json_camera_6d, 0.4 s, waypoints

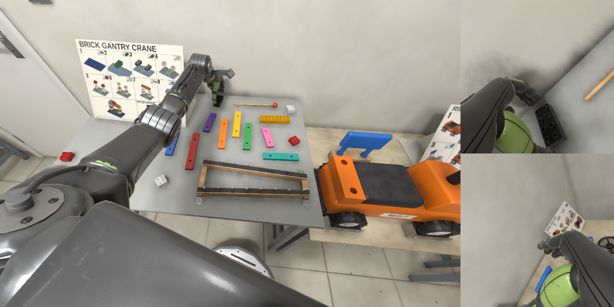R 409 -118 186, -16 -42 89, 99 -11 13, 96, tips 15 -12 123, 21 106 124, 4 106 125, -13 107 122, -28 104 102. L -58 -269 827, 0 58 81, -28 78 -56, 75, tips 14 -2 124, 24 -92 125, 7 -92 125, -10 -40 66, -21 -39 59. Base. Head 23 54. Camera 1362, 0 -58 -81
{"right": {"position": [0.409, -0.118, 0.186], "rotation": [-0.039, -0.904, -0.427, 0.986, -0.106, 0.133], "gripper": 0.096, "thumb": [0.015, -0.012, 0.123], "index": [0.021, 0.106, 0.124], "middle": [0.004, 0.106, 0.125], "ring": [-0.013, 0.107, 0.122], "little": [-0.028, 0.104, 0.102]}, "left": {"position": [-0.058, -0.269, 0.827], "rotation": [0.961, 0.225, -0.161, -0.276, 0.781, -0.560], "gripper": 0.075, "thumb": [0.014, -0.002, 0.124], "index": [0.024, -0.092, 0.125], "middle": [0.007, -0.092, 0.125], "ring": [-0.010, -0.040, 0.066], "little": [-0.021, -0.039, 0.059]}, "base": [0.000, 0.000, 0.000], "head": [0.398, 0.951]}

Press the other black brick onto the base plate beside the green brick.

{"right": {"position": [0.409, -0.118, 0.186], "rotation": [-0.040, -0.903, -0.427, 0.986, -0.106, 0.132], "gripper": 0.096, "thumb": [0.015, -0.012, 0.123], "index": [0.021, 0.106, 0.124], "middle": [0.004, 0.106, 0.125], "ring": [-0.013, 0.107, 0.122], "little": [-0.028, 0.104, 0.102]}, "left": {"position": [-0.058, -0.260, 0.845], "rotation": [0.962, 0.225, -0.156, -0.274, 0.785, -0.556], "gripper": 0.064, "thumb": [0.015, -0.007, 0.124], "index": [0.024, -0.086, 0.125], "middle": [0.007, -0.086, 0.125], "ring": [-0.010, -0.040, 0.066], "little": [-0.021, -0.039, 0.059]}, "base": [0.000, 0.000, 0.000], "head": [0.398, 0.951]}
